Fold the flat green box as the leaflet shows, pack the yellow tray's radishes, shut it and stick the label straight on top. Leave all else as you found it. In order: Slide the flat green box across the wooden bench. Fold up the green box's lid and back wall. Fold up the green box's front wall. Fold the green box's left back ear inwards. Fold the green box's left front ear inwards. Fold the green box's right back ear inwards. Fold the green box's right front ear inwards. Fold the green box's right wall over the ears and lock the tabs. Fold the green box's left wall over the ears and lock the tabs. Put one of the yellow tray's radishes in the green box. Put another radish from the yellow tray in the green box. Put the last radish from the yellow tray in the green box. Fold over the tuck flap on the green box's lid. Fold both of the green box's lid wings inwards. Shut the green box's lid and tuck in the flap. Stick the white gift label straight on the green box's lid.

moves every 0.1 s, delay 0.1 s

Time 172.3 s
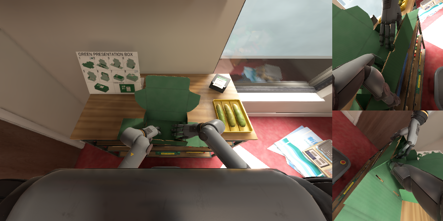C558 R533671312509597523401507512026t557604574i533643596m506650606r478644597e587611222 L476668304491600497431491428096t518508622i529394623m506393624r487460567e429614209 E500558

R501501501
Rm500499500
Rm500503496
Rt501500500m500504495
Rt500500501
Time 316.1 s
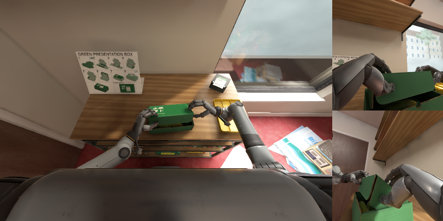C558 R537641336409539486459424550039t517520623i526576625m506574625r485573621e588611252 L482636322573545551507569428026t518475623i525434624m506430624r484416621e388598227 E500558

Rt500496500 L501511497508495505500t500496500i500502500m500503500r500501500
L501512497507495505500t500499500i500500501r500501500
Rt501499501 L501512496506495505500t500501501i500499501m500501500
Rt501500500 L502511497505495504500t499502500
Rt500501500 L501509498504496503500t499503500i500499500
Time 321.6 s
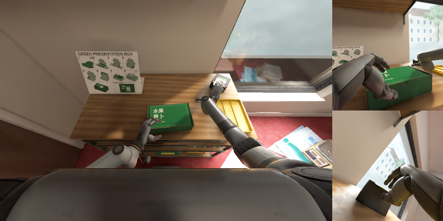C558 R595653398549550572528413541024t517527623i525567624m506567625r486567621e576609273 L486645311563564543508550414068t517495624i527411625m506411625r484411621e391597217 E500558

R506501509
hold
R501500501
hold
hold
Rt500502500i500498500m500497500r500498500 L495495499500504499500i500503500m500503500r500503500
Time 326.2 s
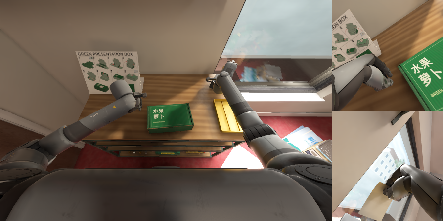C558 R607622415549550571528413541000t517541623i524553624m506555623r487549621e584600282 L457640344509597477509476403003t517463624i524443625m506444625r487443621e390594267 E500558

R487500484500495500500
R478500474500492500500
R471500466501490500500
R467500462501489500500e519508460
R466500461500488500500
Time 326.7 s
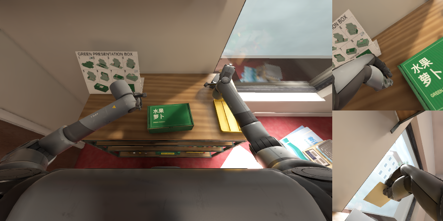C558 R595622403539550577523413544000t517541623i524553624m506555623r487549621e591605265 L457640344509597477509476403003t517463624i524443625m506444625r487443621e390594267 E500558

R465501461500488500500
R465501461500488500500
R464501461500487500500
R464501461500487500500
R465501461501488500500
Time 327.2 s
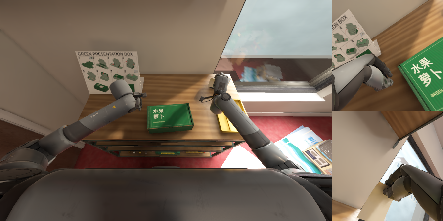C558 R577623384523550583513414549000t517541623i524553624m506555623r487549621e597605249 L457640344509597477509476403003t517463624i524443625m506444625r487443621e390594267 E500558

R465501461501488500500
R465500462500487500500
R465500463500488500500
R463501464500488500500
R461501467501490500500
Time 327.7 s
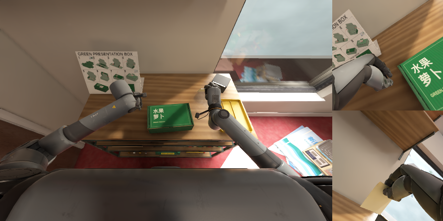C558 R556623363503550586501414550000t517541623i524553624m506555623r487549621e601603234 L457640344509597477509476403003t517463624i524443625m506444625r487443621e390594267 E500558

R458502472501493501500t501507498i500494498
R454503478500496501500
R451503484
R450503487500499500500
R451504487
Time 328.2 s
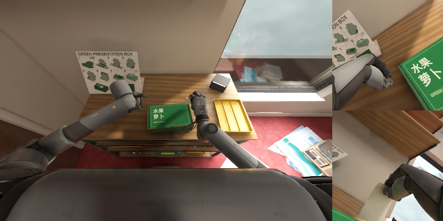C558 R529625349493550586496413550000t517540623i524552625m506555624r487549621e593609229 L457640344509597477509476403003t517463624i524443625m506444625r487443621e390594267 E500558

R456506486
R466507484
R477508483
R488510483
R496511485 L500500500
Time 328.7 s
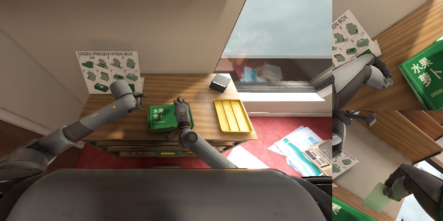C558 R510629340493550586496413550000t517540623i524552625m506555624r487549621e583614227 L457640344509597477509476403003t517463624i524443625m506444625r487443621e391594267 E500558

R500512486
R501512487
R501512489
R501512490
R501512491
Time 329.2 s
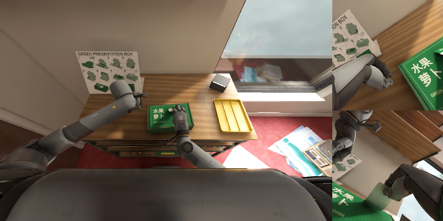C558 R510635333492550586496413550000t517540623i524552625m506555624r487549621e584613223 L457640344509597477509476403003t517463624i524443625m506444625r487443621e390594267 E500558

R501512492
R500512492
R500511493
R500509494
R501507495
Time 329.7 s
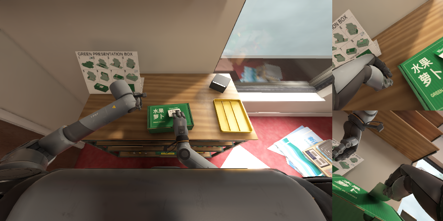C558 R510641329492550586496413550000t517540623i524552625m506555624r487549621e584613222 L457640344509597477509476403003t517463624i524443625m506444625r487443621e390594267 E500558

R501505496
R500503497
R500502499
Rm500497498
hold
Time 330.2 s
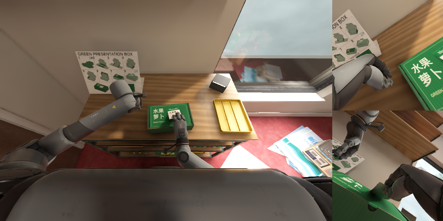C558 R511643327492550586496413550000t517540623i524552625m506555624r487549621e584612221 L457640344509597477509476403003t517463624i524443625m506444625r487443621e390594267 E500558

hold
R499499500500501500500
R497499500500502500500
R495500501500503500500
R494500501500504500500
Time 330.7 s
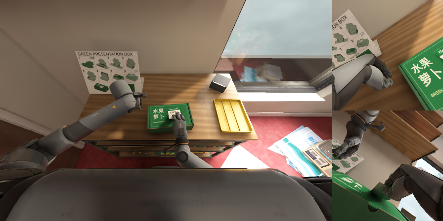C558 R510643328493550586497413550000t517540623i524552625m506555623r487549621e583613221 L457640344509597477509476403003t517463624i524443625m506444625r487443621e390594267 E500558

R493500501500504500500
R493500501500504500500
R495500501500503500500
R497500501500502500500
hold
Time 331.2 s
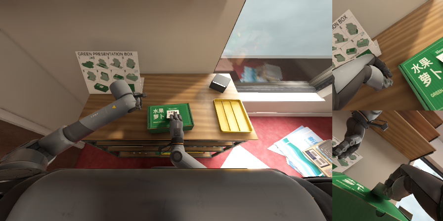C558 R507643328500550587500413550000t517540623i524552625m506555623r487549621e576616221 L457640344509597477509476403003t517463624i524443625m506444625r487443621e390594267 E500558

hold
R500500500
hold
L501500500
R500500500500499500500 L507501501
R501500500500498500500 L515501501
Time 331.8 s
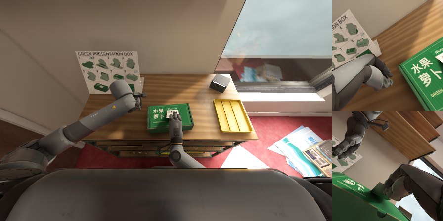C558 R507643328500550587500413550000t517540623i524552625m506555623r487549621e576616221 L457640344509597477509476403003t517463624i524443625m506444625r487443621e391595268 E500558

R501500500500498500500 L526502503
R501500501500498500500 L537504504
L544505505
L548505505e532509524
L549505505e534507524
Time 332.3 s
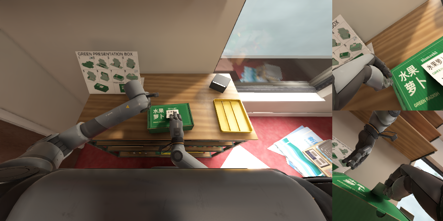C558 R507643329498550587499413550000t517540623i524552625m506555623r487549621e578615222 L475642346509597476509476403003t517463624i524443625m506444625r487443621e404600278 E500558

L548505505e535506522
L548506504
L546506504
L538507503
L529508502
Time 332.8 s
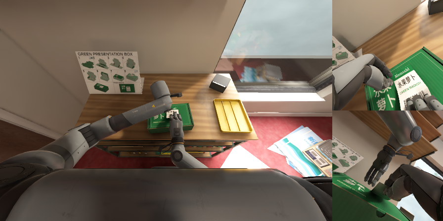C558 R507643329498550587499413550000t517540623i524552625m506555623r487549621e578615222 L501645348509597476509475403003t517463624i524443625m506444625r487443621e424602287 E500558

L519509501
L511508500
L505507500
L503505500
Lm500499500
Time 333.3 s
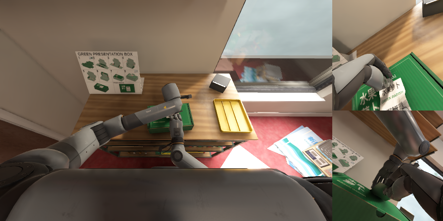C558 R507643329498550587499413550000t517540623i524552625m506554622r487549621e578615222 L509649349509597477509476403002t517463624i524445624m506445624r487443621e429603289 E500558

hold
L500503499
Rm500499500 Li500497501m500498501
Lm500497501
hold
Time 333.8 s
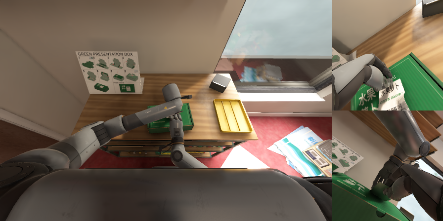C558 R507643329498550587499413550000t517540623i524552625m506554623r487549621e578615222 L509649349509597477509476403002t517463624i524445624m506445624r487443621e429603289 E500558

L500504499i500496501
R500500500
Lm500497502
Li500495502
hold
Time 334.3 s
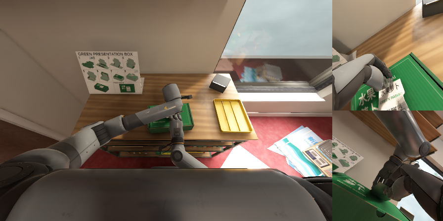C558 R507643329498550587499413550000t517540623i524552625m506554623r487549621e578615222 L509649349509597477509476403002t517463624i524445624m506444624r487443621e429603289 E500558

Lm500496502
Lm500496502
Li501494501
hold
Rt501506498i500495498 Li501494502
Rt500502499i500498499m500499500
Rt500499500i500501500m500501500r500501500 Lm500495503
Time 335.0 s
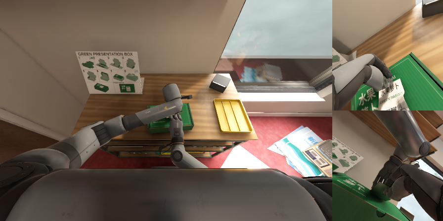C558 R507643329498550587499413550000t517540623i524553625m506554623r487549621e578615222 L509649349509597477509476403003t517463624i524444624m506444624r487443621e429603289 E500558

Rt500499500i500501500m500502500r500502500 Li501494502
Rt500498500i500502500m500503500r500503500
Rt500497500i500503500m500503500r500503500
Rt500494500i501508500m500506500r499507500
Rt500487500i501513500m500512501r499513500 L499504500i501494501
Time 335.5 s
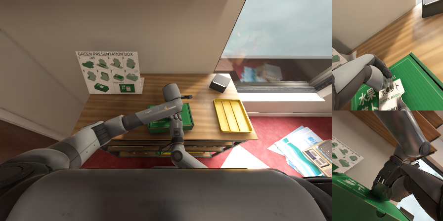C558 R507643329498550587499413550004t516536623i524555625m506557623r487553621e578615222 L509649349509597477509476403003t517463624i524444625m506444625r487443621e429603289 E500558

Rt501484499i501513500m500512501r499517500
Rt501486499m500507501r499512500
Rt501491499m500503501 Lm500495502
hold
Rt500498500
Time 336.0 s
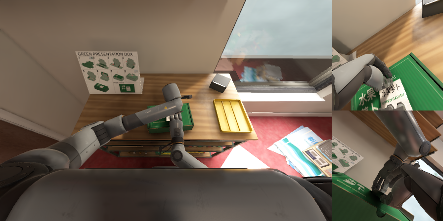C558 R507644329498550587499413550035t517518623i526569625m506569624r485569621e578615222 L509649349509597477509476403003t517463624i524443624m506444625r487443621e429603289 E500558

R500500498t500501500
R500500497t500502500
R500500494t500503501
R500501491t499503501 Lm500494502
R501501488t499504500 Li500495502
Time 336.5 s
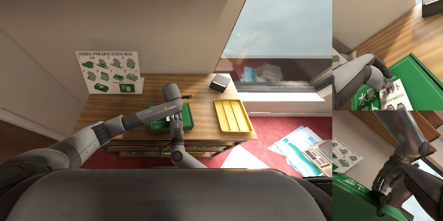C558 R507644328498549587499413549033t518520624i526569625m506570625r485570621e578615221 L509649349509597477509476403003t517463624i524443624m506444624r487443621e429603288 E500558

R501501485
R501500481t499503500 Li500496502
R502500479t500501500 L499504500
R503500477e510492489
R503500476
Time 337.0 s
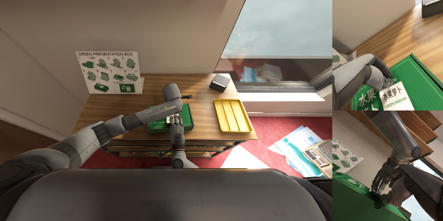C558 R508644319497550587499413550029t516524624i526569625m506570625r485570621e581612216 L509649349509597477509476403004t517463624i524443625m506442625r487443621e429603289 E500558

R503499480
R501499485 Li500496501m500496503
R500500492 Li500497500m500497502
hold
Lm500497502
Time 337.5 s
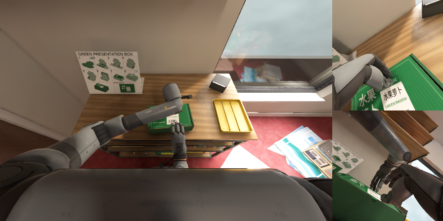C558 R508643310497550587499413550029t517524624i526569625m506570625r485570621e583610212 L509649349509597477509476403004t517463624i524442625m506443625r487443621e429603289 E500558

hold
hold
Li500498501
R506499500t500494500i501506500m500506500r499506500 L499503499
R516497498t500491500i501509500m500509500r499509500 L499501499i500499500
R528494497 L499498498
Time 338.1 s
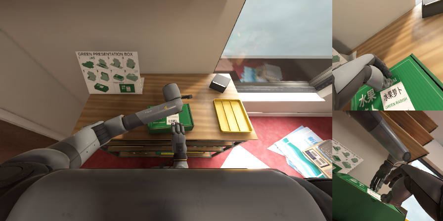C558 R510643310497550587499413550035t517521624i526572625m506573625r485573621e586608211 L510649349509597477509476403004t517463624i524442625m506443625r487443621e430603289 E500558

R541492497 L499494497i500501500
R549491499e537471498 L500492491i500502500
R551491502 L501495482m500502499
R551491504 L502498475m500503498
R550492504 L502500472m500503498
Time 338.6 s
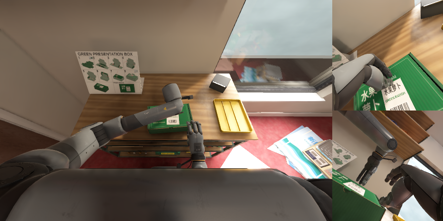C558 R534638309497550586499414550047t516515624i526578625m506579625r485579621e603592209 L509646343509597477509476403005t517463624i524443625m506441626r487443621e427605286 E500558

R550492504 L503501470
R551492505e526462508 L503501469
R545493505 L503502472
R534495504501500499500 L502504478
R521497502 L501506485
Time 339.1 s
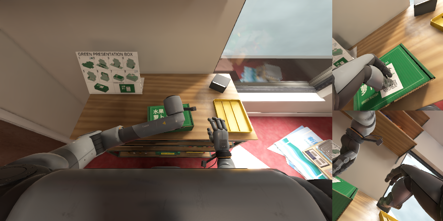C558 R560634311497550586499414550047t516515624i526578625m506579625r485579621e616574212 L511647328509597477509476403004t517463624i524443625m506443625r487443621e425609279 E500558

L500507493e497501499
R501500500 L500507498
L500506501
L500504501
Li500499500
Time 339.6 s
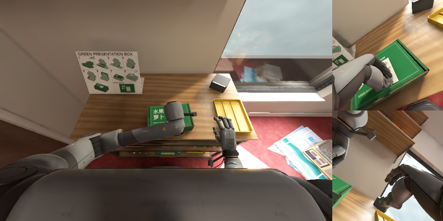C558 R563633312497550587498413550047t517515624i526578625m506579625r485579621e617573212 L511649325509597477509476403002t517463624i524445624m506444624r487443621e425609279 E500558

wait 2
Li500498501
hold
Li500497501
hold
Lm500498502
Li500496501
L500502503
L499502508
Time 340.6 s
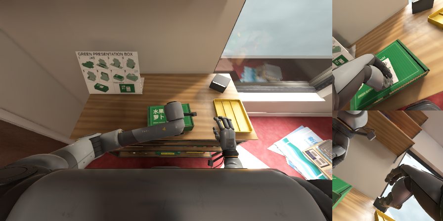C558 R563633312497550587498413550047t517515624i526578625m506579625r485579621e617573213 L511649325509597477509476403002t517463624i524444624m506445624r487443621e425609279 E500558

L498502513
L498502515m500496501
L498502516i500496501
L498502517m500495501
L498502517
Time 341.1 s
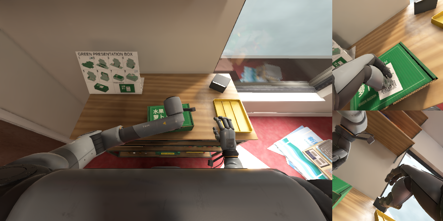C558 R563633312497550587498413550047t517515624i526578625m506579625r485579621e617573213 L511649333509597477509476403002t517463624i524444624m506444624r487443621e426608282 E500558

L498502516i500495502
L498502516m500496502
L498502517i500494502
L498502517
L498503517m500496502
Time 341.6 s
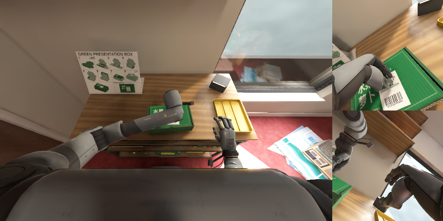C558 R563633312497550587498413550047t516515624i526578625m506579625r485579621e616573213 L510649341509597477509476403003t517463624i524444625m506443624r487443621e428606285 E500558

L498503515
L498503512i501493502
L498503508
Lm500496503
hold
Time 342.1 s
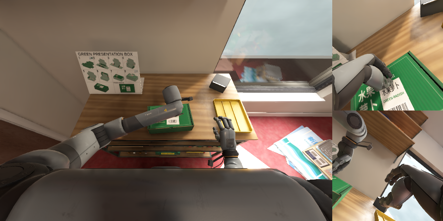C558 R563633312497550587498413550047t517515624i526578625m506579625r485579621e616573213 L510649346509597477509476403003t517463624i524444625m506444625r487443621e429605287 E500558

hold
R500500501 L499501501t500505500i501488501m500490502r500495500
L498497501t500510500i502481500m500486502r499492500
L498491501t500515500i502477499m500479501r499486500
L496486500t500518500i502478498m500477499r499484500
L488484497i501493500m500486498r499487500
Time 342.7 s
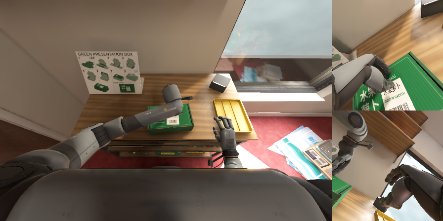C558 R563633312497550587498413550047t517515624i526578625m506579625r485579621e616573212 L509646346509597477509476403033t517475624i526423625m506427626r486432621e428604287 E500558

L477485495i500501500m500497498r499492500
L466487493i499506500m500503499
L458489492i500504500m500504500e465497486
L453490490e461495482
L452490490
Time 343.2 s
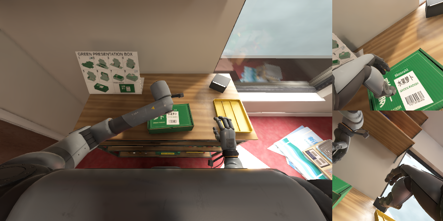C558 R563633312497550587498413550047t517515624i526578625m506579625r485579621e617573212 L493639343509597477509476403047t517485624i526421624m506421624r485422621e412603281 E500558

L452490490
L453491491
L456492491
L460492492
L470494494
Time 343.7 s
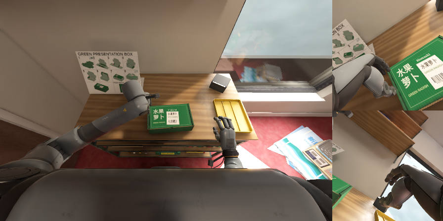C558 R563633312497550587498413550047t517515624i526578625m506579625r485579621e617573213 L467634338510597477509476403047t517485624i526422625m506422625r485421621e394598267 E500558

L481496496
L491498498
hold
hold
hold
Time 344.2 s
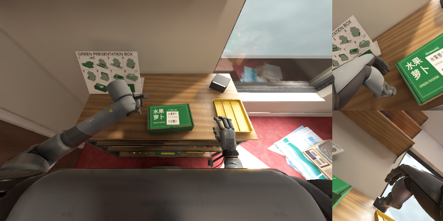C558 R563633312497550587498413550047t516515624i526578625m506579625r485579621e616573212 L460632336509597477509476403047t517485624i526422625m506422625r485421621e391597264 E500558

L508502498
L517503494e507503507
L529505488
L540507484
L546509482
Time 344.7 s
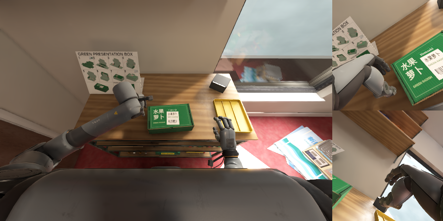C558 R563634312497550587498413550047t517515624i526578625m506579625r485579621e617573212 L469634333509597477509476403047t517485624i526422625m506422625r485421621e397600267 E500558

L547509483500501500500
L547509482
L547508482
L546509483e532511512
L543510484e530508510
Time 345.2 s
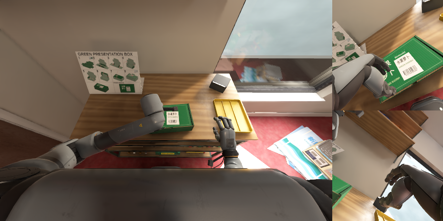C558 R563633312497550587498413550047t517515624i526578625m506579625r485579621e617573212 L495639323509597477508476403047t517485624i526422625m506422625r485421621e414608274 E500558

L535513488e525507506
L526515492e519506503
L516514496e511504500
L508512498e505502498
L503509499e501501498
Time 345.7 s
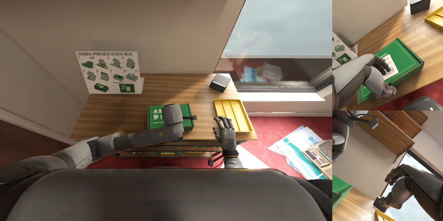C558 R563633312497550587498413550047t517515624i526578625m506579625r485579621e616573212 L510646318509597476508476403047t517485624i526422625m506422625r485421621e423611275 E500558

L501506499
hold
hold
hold
L500501500
L500502500
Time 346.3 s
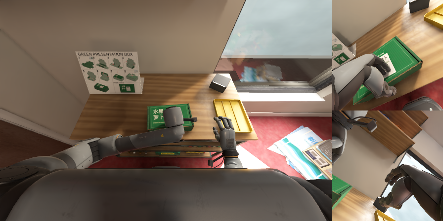C558 R563634312497550587498413550047t517515624i526578625m506579625r485579621e616573212 L510648318509597477508476403047t517485624i526422625m506422624r485421621e423611275 E500558

L500503500
L500503500
hold
Lm500498501
Li500499500
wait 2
L500499499t500505499i501493500m500491501r500495500
L499495499t500511500i501485500m500484501r499489500
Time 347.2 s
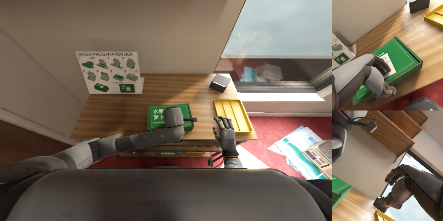C558 R563634312497550587498413550047t517515624i526578625m506579625r485579621e617573213 L510648318509597477508476403047t517485624i526422624m506422624r485421621e423611275 E500558

L497489500t500512500m500480500r499488500
L493484500i501493500m500488499
L483482500i500499500m500499499
L470483500m500504500
L458486500m500504500
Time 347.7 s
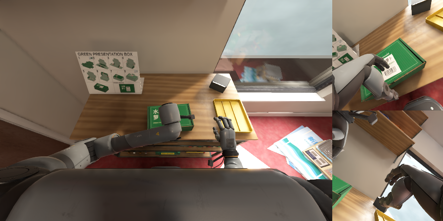C558 R563634312497550587498413550047t517515624i526578625m506579625r485579621e616573212 L503640318509597477508476403074t517498624i528408625m506406624r483409621e418610273 E500558

L450488499e459489483
L447488499m500501500e456485479
L447488499e458482476
L448489499e460479473
L448489500
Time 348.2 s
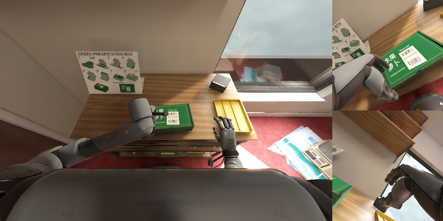C558 R563633312497550587498413550047t517515624i526578625m506579625r485579621e617573212 L475634318509597477508476403073t517498624i528408625m506408624r483409621e395601261 E500558

L450489500e468478468
L455490500e494504457
L466492500e517524456
L477495500e524525468
L489498500e515515485
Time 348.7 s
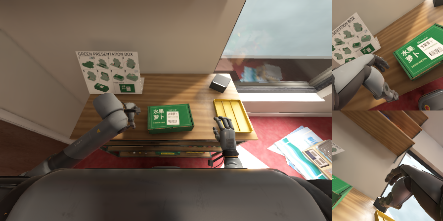C558 R563634312497550587498413550047t517515624i526578625m506579625r485579621e617573213 L453629318510597477508476403073t517498624i528408625m506408624r483409621e393604241 E500558

Le506506496
L499500501
hold
hold
hold
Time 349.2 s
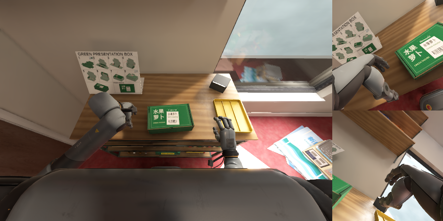C558 R563633312497550587498413550047t517515624i526578625m506579625r485579621e617573212 L452629318509597476508476403073t517498624i528408625m506408624r483409621e394605240 E500558

hold
hold
hold
hold
hold
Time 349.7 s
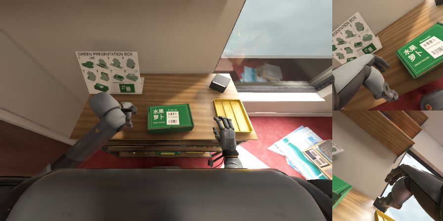C558 R563633312497550587498413550047t517515624i526578625m506579625r485579621e617573212 L452629318509597476508476403073t517498624i528408625m506408624r483409621e394605240 E500558

hold
hold
hold
hold
hold
